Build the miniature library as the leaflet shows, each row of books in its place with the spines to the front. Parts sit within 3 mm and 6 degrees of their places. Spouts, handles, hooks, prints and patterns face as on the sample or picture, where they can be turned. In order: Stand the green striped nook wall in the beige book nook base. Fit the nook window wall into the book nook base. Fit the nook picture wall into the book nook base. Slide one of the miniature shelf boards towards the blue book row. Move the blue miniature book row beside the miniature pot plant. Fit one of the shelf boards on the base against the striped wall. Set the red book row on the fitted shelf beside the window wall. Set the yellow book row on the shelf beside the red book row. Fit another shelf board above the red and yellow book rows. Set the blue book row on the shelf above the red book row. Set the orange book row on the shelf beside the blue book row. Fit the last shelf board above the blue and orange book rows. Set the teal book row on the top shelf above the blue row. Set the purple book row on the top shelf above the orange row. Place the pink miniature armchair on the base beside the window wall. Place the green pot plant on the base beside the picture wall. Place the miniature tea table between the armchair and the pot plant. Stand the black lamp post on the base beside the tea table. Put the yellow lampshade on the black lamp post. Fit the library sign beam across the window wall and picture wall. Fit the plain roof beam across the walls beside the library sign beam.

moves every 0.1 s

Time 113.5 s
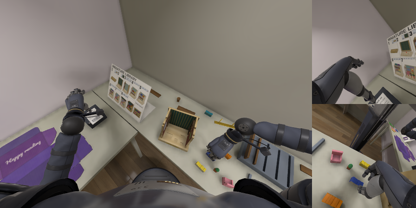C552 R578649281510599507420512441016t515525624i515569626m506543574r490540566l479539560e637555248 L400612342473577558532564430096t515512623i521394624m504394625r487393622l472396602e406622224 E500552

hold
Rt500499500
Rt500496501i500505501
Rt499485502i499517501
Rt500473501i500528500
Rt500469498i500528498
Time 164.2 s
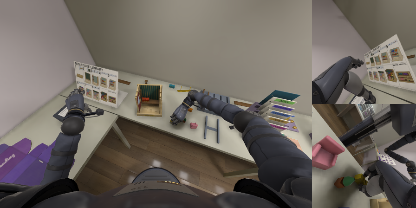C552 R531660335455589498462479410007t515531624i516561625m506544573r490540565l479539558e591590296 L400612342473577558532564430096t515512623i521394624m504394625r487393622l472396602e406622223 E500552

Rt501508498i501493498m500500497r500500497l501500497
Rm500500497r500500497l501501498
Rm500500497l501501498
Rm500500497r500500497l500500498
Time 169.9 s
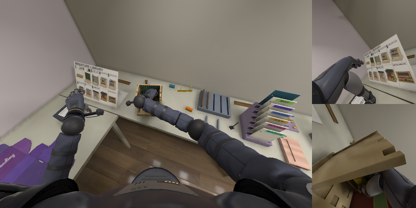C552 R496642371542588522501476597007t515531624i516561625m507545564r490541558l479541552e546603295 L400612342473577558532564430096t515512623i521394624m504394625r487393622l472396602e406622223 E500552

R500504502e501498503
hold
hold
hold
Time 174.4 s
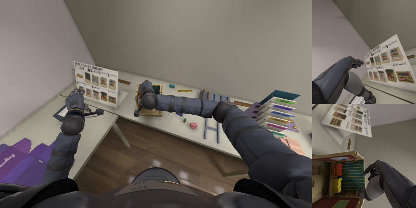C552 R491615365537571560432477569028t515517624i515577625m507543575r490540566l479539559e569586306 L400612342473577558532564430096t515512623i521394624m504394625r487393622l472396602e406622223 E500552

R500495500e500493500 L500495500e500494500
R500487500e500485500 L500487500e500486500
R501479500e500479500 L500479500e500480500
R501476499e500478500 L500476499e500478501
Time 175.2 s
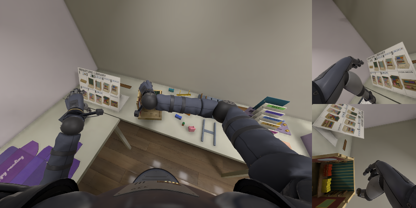C552 R491615365537571560432477569028t515517624i515577625m507543575r490540566l479539559e570586307 L400612342473577558532564430096t515512623i521394624m504394625r487393622l472396602e406622223 E500552

hold
hold
hold
R500501500
R500508498500498499500
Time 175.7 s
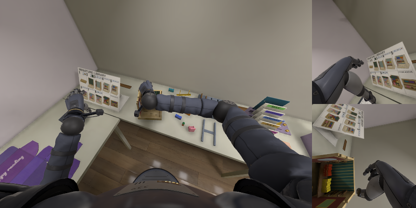C552 R491615365537571560432477569028t515517624i515577625m507543575r490540566l479539559e570586306 L400612342473577558532564430096t515512623i521394624m504394625r487393622l472396602e406622223 E500552

R500516496500494497500
R500525495501490496500
R500531494501487495500
R500535492501486493500
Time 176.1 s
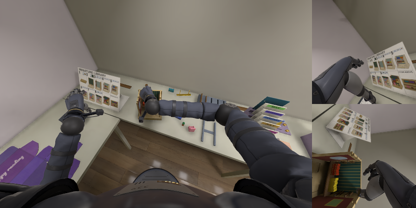C552 R490625363533568565422481559028t515517624i515577625m507543575r490540566l479539559e573589304 L400612342473577558532564430096t515512623i521394624m504394625r487393622l472396602e406622223 E500552

R500535492501485493500e511503495
R499536491501484493500e511503495
R499535492502484494500e509504495
R498536492503484494500
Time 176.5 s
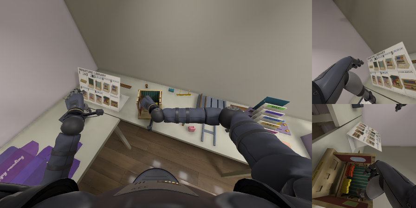C552 R490640360524564573409489539028t515517624i515577625m507543575r490540566l479539559e577591302 L400612342473577558532564430096t515512623i521394624m504394625r487393622l472396602e406622223 E500552

R497535493503484494500
R496535497503484494500
R495533501503485494500
R495527505503488495500
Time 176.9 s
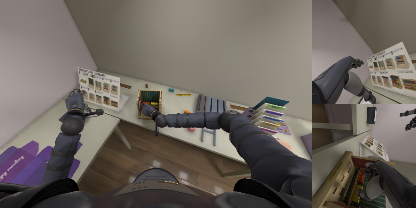C552 R487655359512558581401497517028t515517624i515577625m507543575r490540566l479539559e577594300 L400612342473577558532564430096t515512623i521394624m504394625r487393622l472396602e406622223 E500552

R495520506502490497500
R497511505501494498500
R499506503501497499500
hold
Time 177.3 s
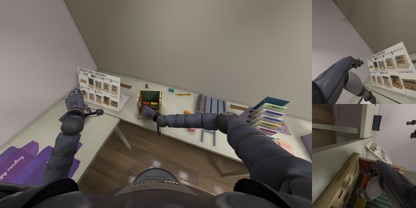C552 R486661361506556583400500507028t515517624i515577625m507543575r490540566l479539559e575596299 L400612342473577558532564430096t515512623i521394624m504394625r487393622l472396602e406622223 E500552

hold
hold
hold
R500500504500499500500e498495504
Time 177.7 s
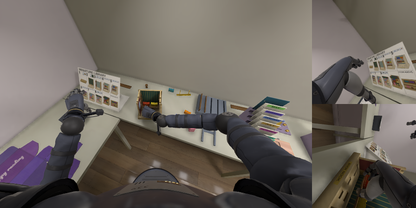C552 R486662361505556583400500506028t515517624i515577625m507543575r490540566l479539559e575596299 L400612342473577558532564430096t515512623i521394624m504394625r487393622l472396602e406622223 E500552

R500499507e497494505
R500499507e498497503
R500500505
R500500505
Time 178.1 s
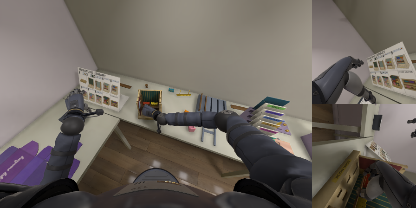C552 R486661364505556583400500506028t515517624i515577625m507543575r490540566l479539559e574595300 L400612342473577558532564430096t515512623i521394624m504394625r487393622l472396602e406622223 E500552

R500500506
R500500506
R501499506
R501499505
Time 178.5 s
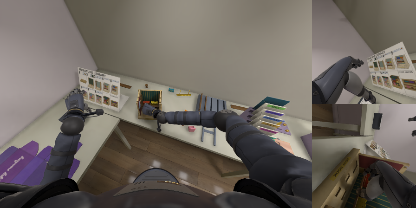C552 R486661366505556583400500506028t515517624i515577625m507543575r490540566l479539559e573594301 L400612342473577558532564430096t515512623i521394624m504394625r487393622l472396602e406622223 E500552

R501500505
hold
hold
hold
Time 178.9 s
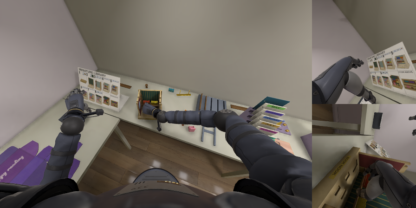C552 R486661367505556583400500506028t515517624i515577625m507543575r490540566l479539559e573594301 L400612342473577558532564430096t515512623i521394624m504394625r487393622l472396602e406622223 E500552

R502498491
R504496484
R504496484
R503498489
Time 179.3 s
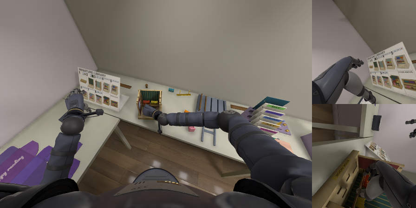C552 R487660362505556583400500506028t515517624i515577625m507543575r490540566l479539559e576594300 L400612342473577558532564430096t515512623i521394624m504394625r487393622l472396602e406622224 E500552

R501500494
R500500498
hold
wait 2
Li499500500m500507500r500502500
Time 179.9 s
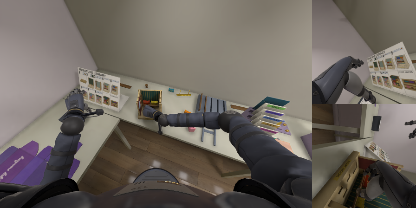C552 R488660361505556583400500506028t515517624i515577625m507543575r490540566l479539559e577594300 L400612342473577558532564430096t515512623i521394624m504394625r487393622l472396602e406622223 E500552

Li497500500m500533494r500520501l501508504
Li495500500m501555473r501552487l503537506
Li495500500m502550457r502562457l507561486
Lm502527461r502541448l506552460
